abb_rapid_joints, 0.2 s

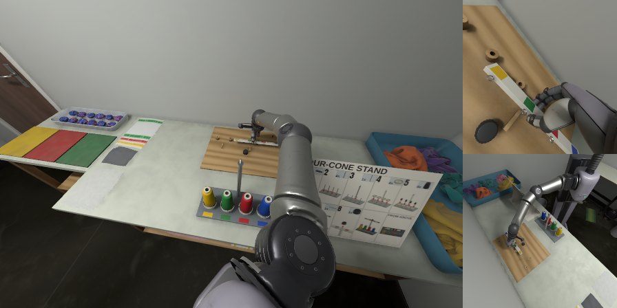R joints 100 65 38 46 113 44 -147, 464 -596 47, -14 21 -97, 55 -80 -26, 17, tips 13 25 104, 21 54 105, 5 55 105, -9 35 48. Torso joints 767. Base. Head -45 49. Camera 106 -59 657, 46 -47 -75, -71 -70 0
MoveAbsJ [99.5,65.4,37.7,46.0,112.6,43.9,-146.5], vmax, fine, tool0;
g_MoveTo 17.1;
Set_thumb [12.6,24.9,104.0];
Set_index [20.7,54.2,105.4];
Set_middle [5.2,55.1,104.6];
Set_ring [-8.7,35.5,47.7];
Set_torso [766.9];
Set_base [0.0,0.0,0.0];
Set_head [-45.3,48.7];

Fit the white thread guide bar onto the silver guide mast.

MoveAbsJ [103.4,66.6,36.8,48.1,110.1,45.7,-145.5], vmax, fine, tool0;
g_MoveTo 2.4;
Set_thumb [14.6,43.3,97.5];
Set_index [18.9,44.2,102.5];
Set_middle [5.3,47.6,101.9];
Set_ring [-8.6,34.7,48.2];
Set_base [-0.1,0.0,0.0];
